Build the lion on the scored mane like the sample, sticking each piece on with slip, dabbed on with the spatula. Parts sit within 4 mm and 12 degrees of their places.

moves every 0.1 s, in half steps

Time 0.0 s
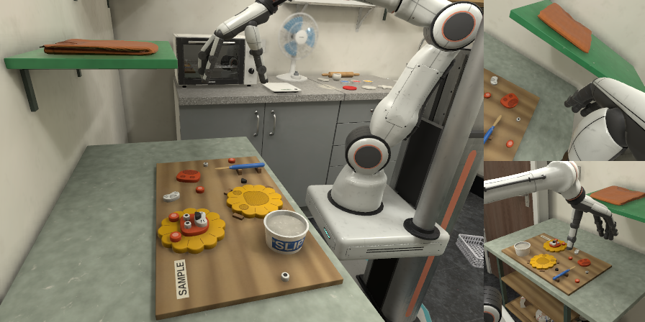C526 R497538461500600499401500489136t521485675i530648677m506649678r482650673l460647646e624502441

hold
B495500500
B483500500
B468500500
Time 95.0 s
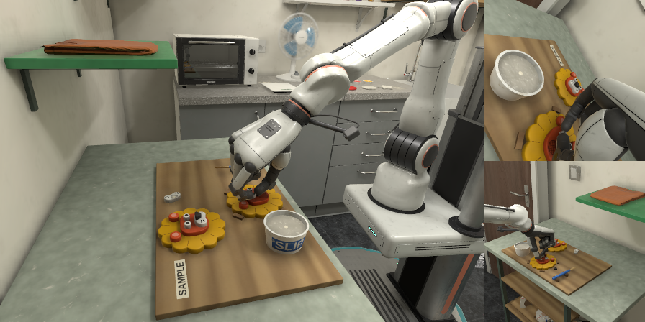C526 R509592390484597520419499441000t524551655i526579657m509564589r486561579l469559572e627496452

hold
R502500501t500504498i500497499
Rt500501499i500499499
Rt500499500i500501500
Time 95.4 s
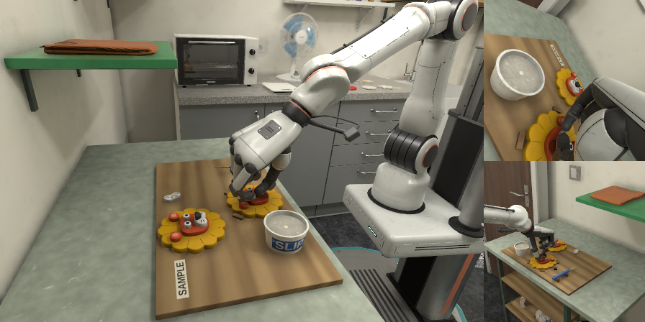C526 R509592390484597520419499441000t524551655i526579657m509564589r486561579l469559572e627496452

Rt500498500
Rt500497500i499502500
Rt500496500i499506500m500499503r500499502l500499502
Ri499507500m500499508r500498506l501498505
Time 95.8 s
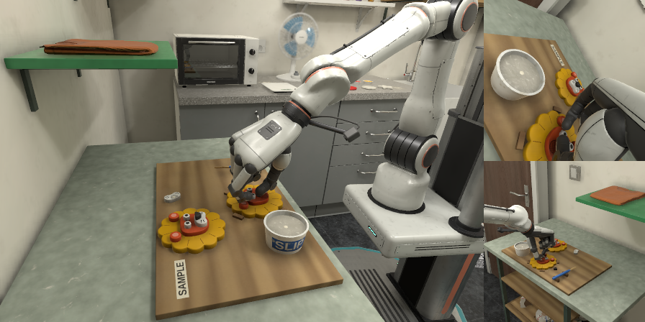C526 R510592390484597520419499441004t524548655i525583657m509563591r486560581l469559573e627496452

Rm500499508r500495507l500498504
Rr500498508l501498507
Rm500500503l501499505
Rm500500503r500501505l501500504
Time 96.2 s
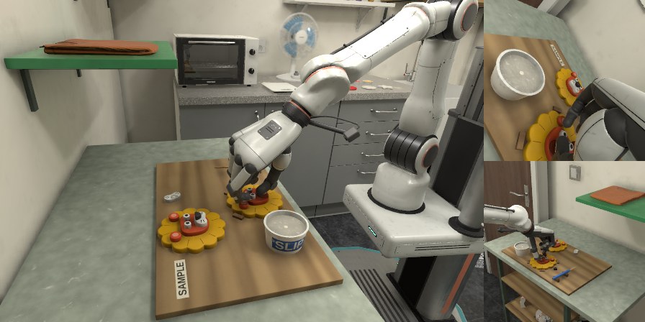C526 R510592390484597520419499441007t524546655i525587657m509562598r486558590l469556581e627496452

Rm500500503r500500503l500500502
Rm500500503r500500503l500500503
Rm500500503
Rm500500503
Rm500500503l501499501
R501494503m500500503
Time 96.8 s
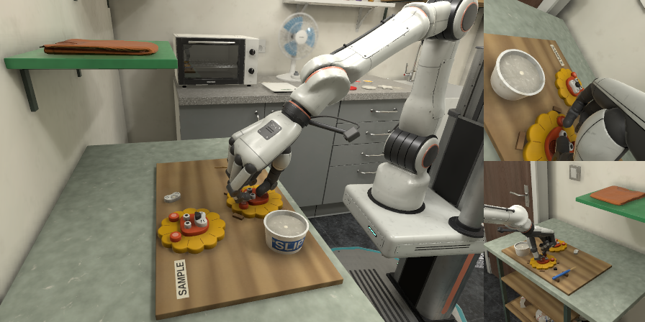C526 R510592390484597520419499441007t524546655i525587657m509562603r486558593l469556584e627496452

R499488502
R488474503
R471466507500498500500t500497500i500502499
R442476511500496500500t500492500i499508499
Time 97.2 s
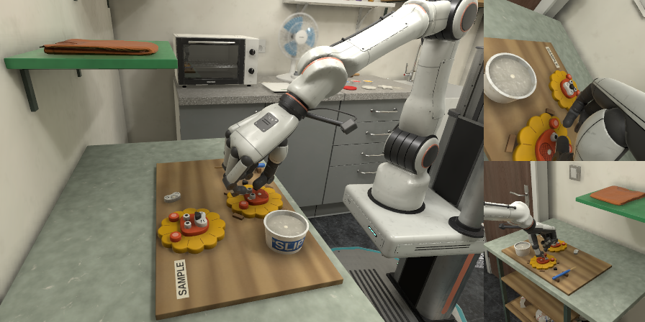C526 R506587391484597519420499440007t524546655i525588657m509562605r486558593l470555585e626496452

R416490515500494500500t500489500i499510499
R403498516500492500500
R396498517499492502500
R396498517498492504500
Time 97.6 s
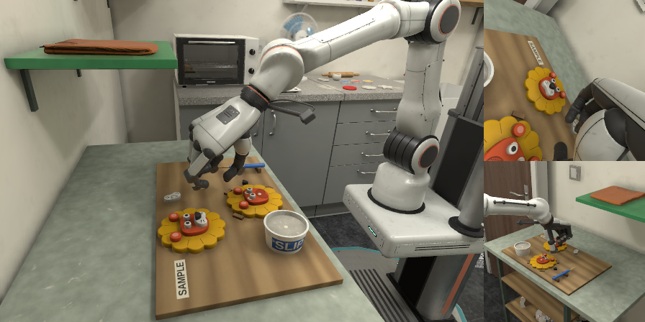C526 R486586393484597519423500436023t524535655i524598656m509562605r486558593l470555585e611499446

R400500518498492504500
R407508517498494504500
R417520513498494504500
R448530509
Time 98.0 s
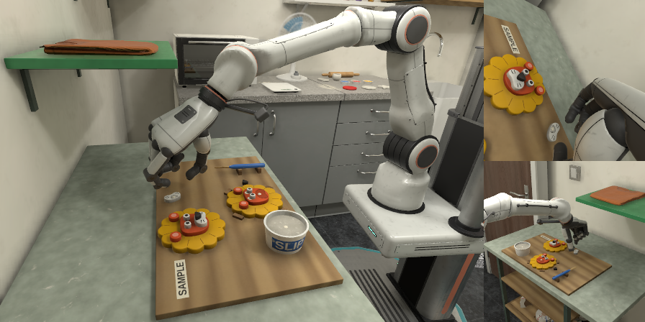C526 R465588396483597517427499432023t524535655i524598656m509562605r486558593l470555585e594505442

R475534506
R492520503
R500506500501500503500
hold
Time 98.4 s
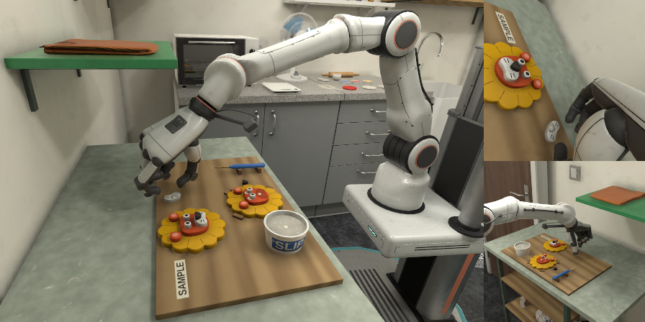C526 R461593397482597517427498432023t524535655i524598656m509562605r486558593l470555585e590507442

hold
hold
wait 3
R502496501
hold
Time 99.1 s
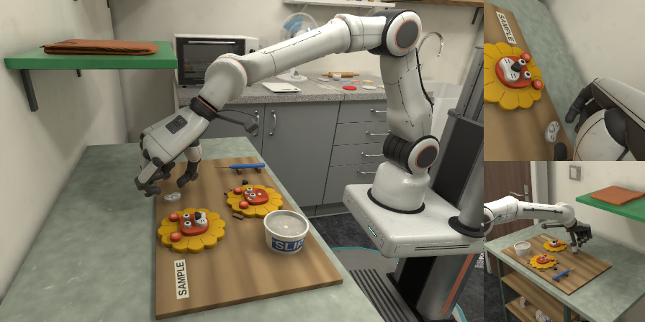C526 R461593397481597518427498432023t524535655i524598656m509562605r486558593l470555585e590507442

hold
hold
R506504496498500499500
R510512492
R512514492
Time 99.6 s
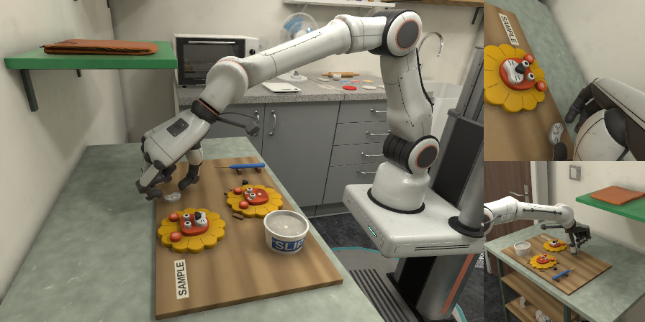C526 R463595395482597517427498432023t524535655i524598656m509562605r486558593l470555585e590507442

R511510494
R506508496
R503506499
hold
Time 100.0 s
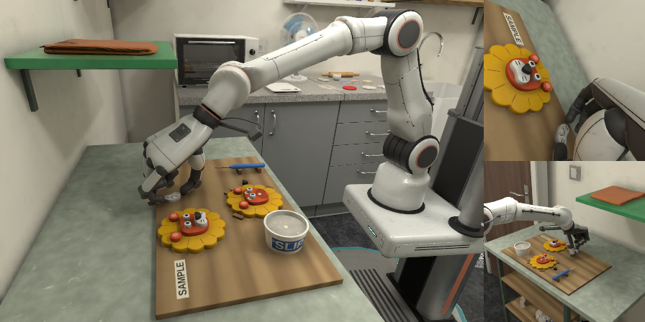C526 R464597394482597517427498432023t524535655i524598656m509562605r486558593l470555585e591506441

hold
Rt500506500i500498500
Rt500508500i500496501
Ri500496501
Rt500502500i500495500
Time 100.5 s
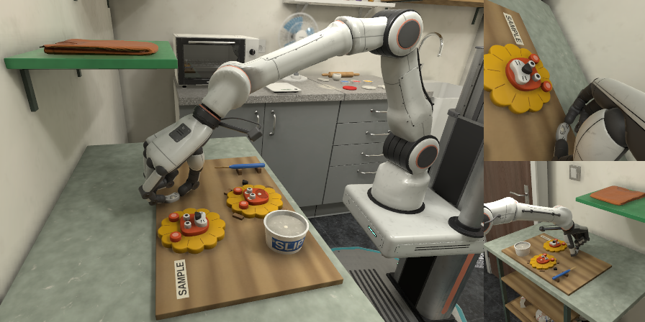C526 R464597394482597517427498432017t524541655i524596657m509562605r486558593l470555585e591506441

Rt500498499i500498499
Rt500501498i501497498m500500496r500500497l500501497
Rm500499495r500500496l501500496
Rt501504499i501496499r500500496l501501496
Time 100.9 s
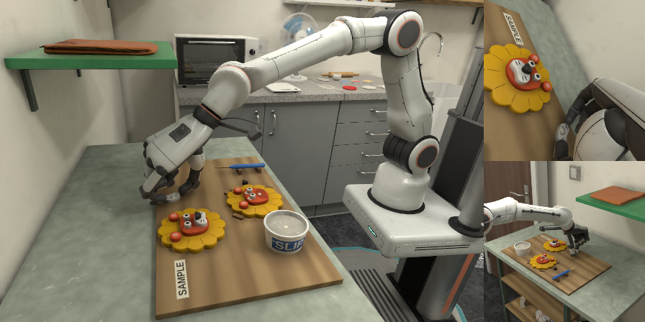C526 R464597394482597517427498432017t524539654i524594656m509562602r486558591l470556582e591506441

Rm500500495r500500496l501501496
Rm500500495r500500496
Rt500505499m500500496r500501496l500501497
Rm500500496r500501496l500501497
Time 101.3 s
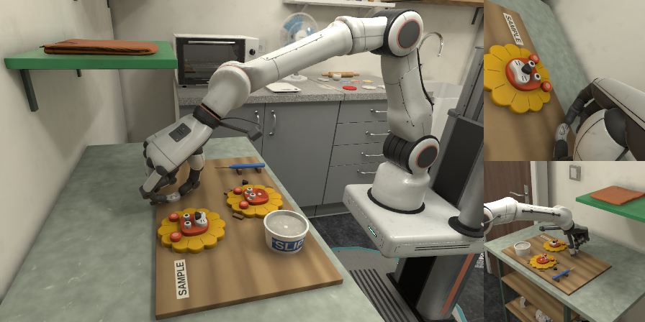C526 R464597394482597517427498432017t524539655i525594656m509561596r486558586l470557578e591506441

Rm500500496r500501496l500501497
hold
R501496503m500501497r499501497l500501497
R502488501
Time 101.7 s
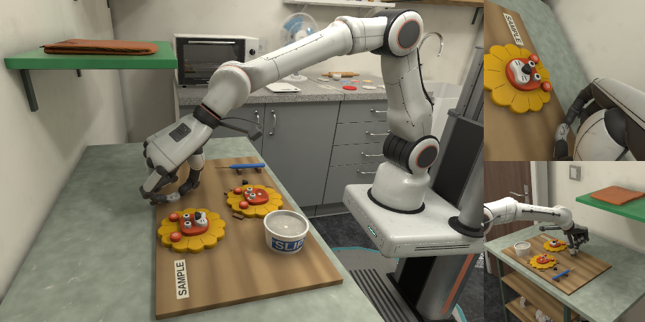C526 R464597394482597517427498432017t524540655i525594657m509562592r486559582l469558574e591506441

R504468502500502500500m500502498r499502498l500501498
R508450501500508500500
R518450499500518500500
R529462500500528500500
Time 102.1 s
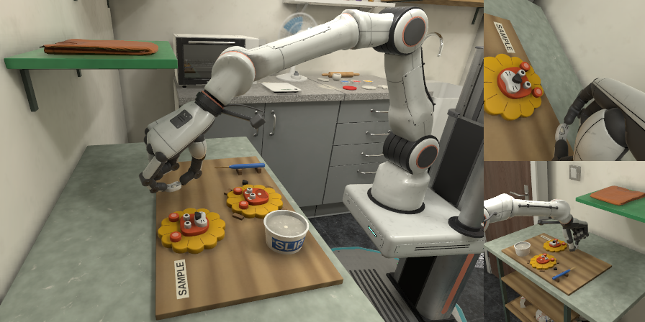C526 R465589394483597518422498437017t524540655i525594657m509564590r486560580l469559572e594505442

R533478500500534500500
R533490500502538501500
R533498500503538499500
R533498500503538499500
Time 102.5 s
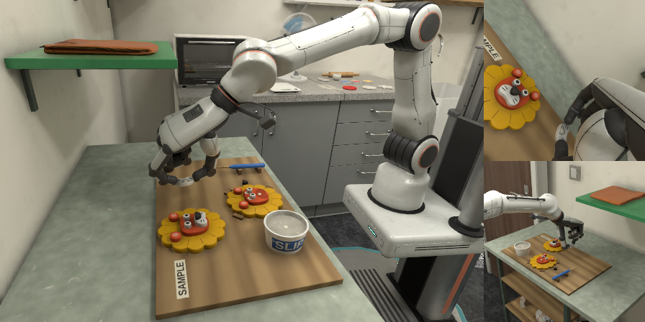C526 R473586394489597522408498461017t524540655i525594657m509564590r486560580l469559572e601502441

R533498500502538501500
R533498500502538501500
R535498500501538498500
R535500500501536498500
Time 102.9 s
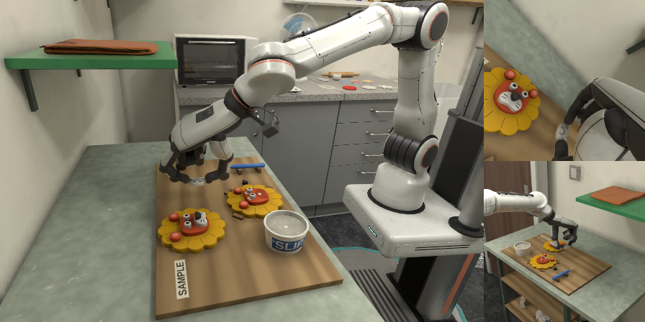C526 R480586394495597524401498489017t524540655i525594657m509564590r486560580l469559572e603502439

R532500501503536499500
R534500502503538499500
R535500500503538499500
R535498500503538499500
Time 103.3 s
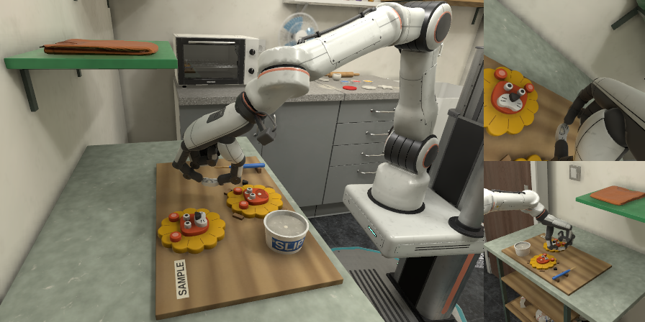C526 R487586395502597524402498517017t524540655i525594657m509564590r486560580l469559572e603502436

R534500502501538498500
R532502501501536498500t501504498m500500499r500501499
R533500504502536496500
R534500502502538496500
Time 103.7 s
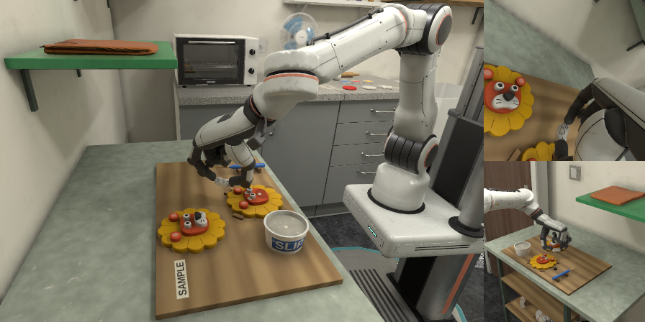C526 R495586395509597523410498544018t524540655i525594657m509564589r486561580l469559572e602504432

R534500502501538498500
R534502502501538498500
R535500505502538496500
R533502504502538496500
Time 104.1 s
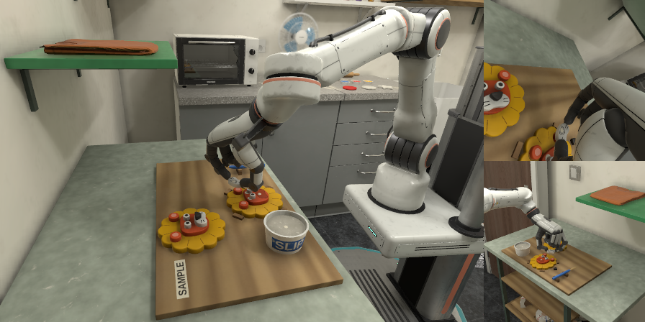C526 R502586395515597519427498569018t524540654i525594657m509564589r486561580l469559572e599506429

R533500504502538496500
R535502505502538496500
R536500503499538497500
R535502505499536497500
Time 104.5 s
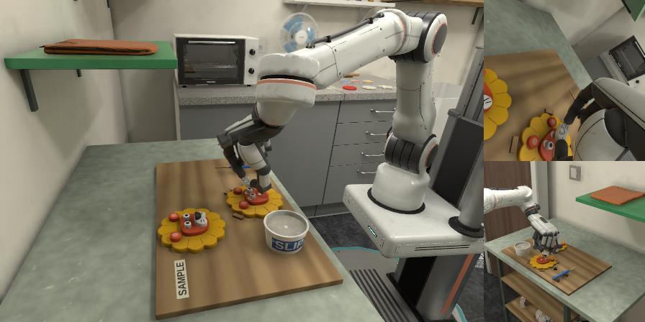C526 R510586395520597514450498586018t524540654i525594657m509564589r486561580l469559572e596508426

R533502504502536496500
R531504503502534496500
R523512504499524497500
R515518505499516497500
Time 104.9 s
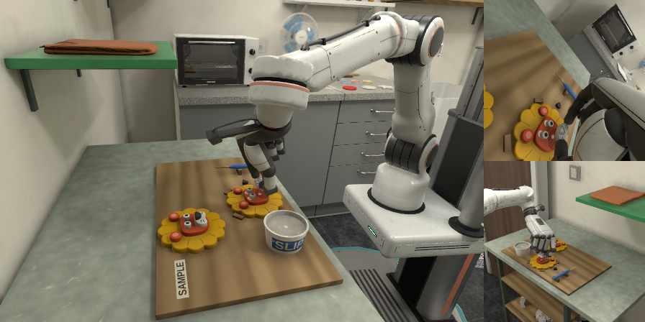C526 R516587395523597508472499596018t524540654i525594657m509564589r486561580l469559572e594509425

R512512503
R505504502501502498500
hold
hold
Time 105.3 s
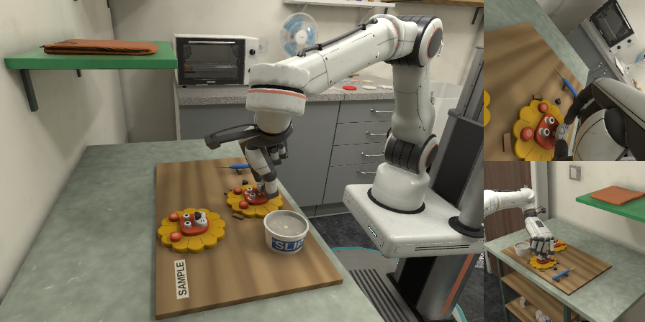C526 R517589395524597508475499597018t524540654i525594657m509564589r486561580l469559572e594510424

hold
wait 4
R501504503
R500510500500498500500
R500512500
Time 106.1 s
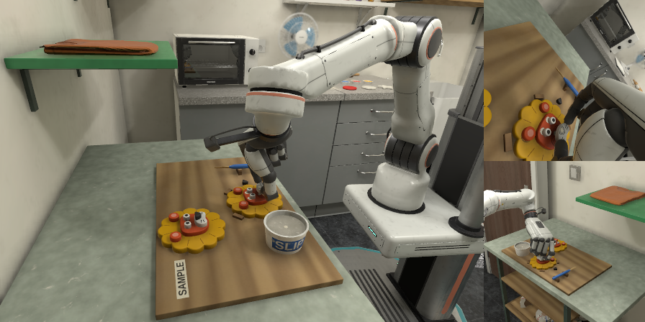C526 R517590395525597508474499597018t524540654i525594657m509564589r486561580l469559572e593510424

R502508501
R503506503
R503504503
hold
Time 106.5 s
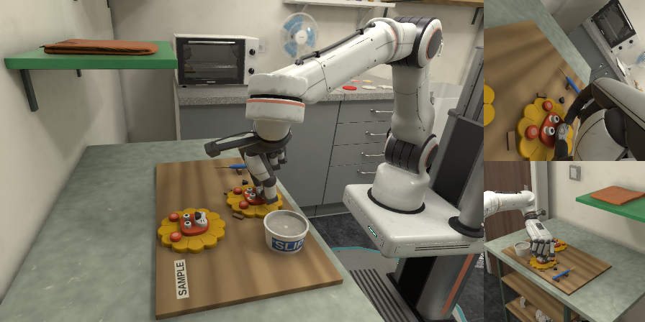C526 R517592395525597508474498597018t525540654i525594657m509564589r486561580l469559572e593510424

Rt501503499i500497499
Rt500501500i500499500
R502500501t500499500i500501500
Ri500502500
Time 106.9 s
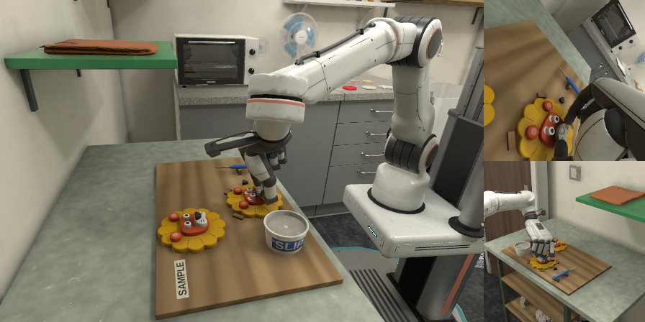C526 R517592395524597508474498597018t525539655i524594656m509564589r486561580l469559572e593510424

Rt500497500i500503500
R501500503t500497500i500503500
Rm500500502r500499501l500499501
Rt499498500m500499508r500496504l501498505
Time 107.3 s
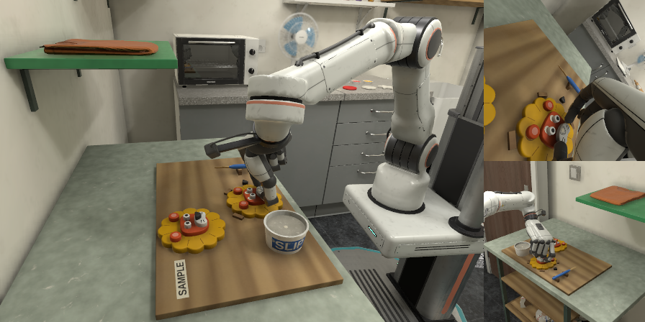C526 R517592395525597508474498597023t525536655i524597656m509564589r486561580l469559572e593510424

Ri499501500m500499508r500497509l500498504
Rm500500509r500500507l501498508
Rm500500508r500500504l501499505
Rm500499507r500500503l501500504
